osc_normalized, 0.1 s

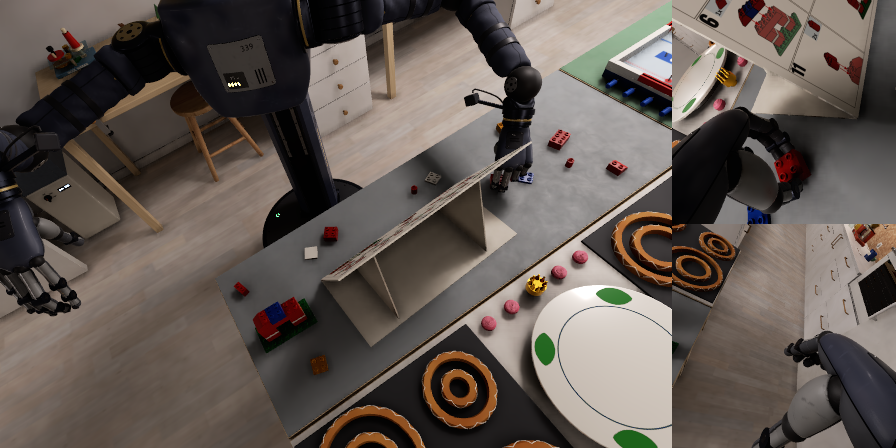R 610 -226 335, 0 0 -100, 97 25 0, 96, tips 15 -12 123, 21 106 124, 4 106 125, -13 107 122, -28 104 102. L 307 558 21, 0 0 -100, -96 27 0, 26, tips 16 -25 124, 24 -67 125, 7 -66 125, -10 -40 63, -21 -39 57. Base. Camera 893 267 796, -55 -12 -83, 4 98 -17

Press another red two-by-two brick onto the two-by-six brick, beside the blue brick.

[0.000, 0.000, 0.000, 0.000, 0.000, 0.000, -1.00, 0.000, 0.000, 0.000, 0.000, 0.000, 0.000, 0.000, 0.000, 0.000, 0.000, 0.000, 0.000, 0.000, 0.000, 0.000, 0.000, 0.000, 0.000, 0.000, 0.000, 0.000, 0.76, 0.000, 0.000, 0.000, 0.000, 0.000, 0.000, 0.000, 0.000, 0.000, 0.000, 0.000, 0.000, 0.000, 0.000, 0.000, 0.000, 0.000, 0.000]
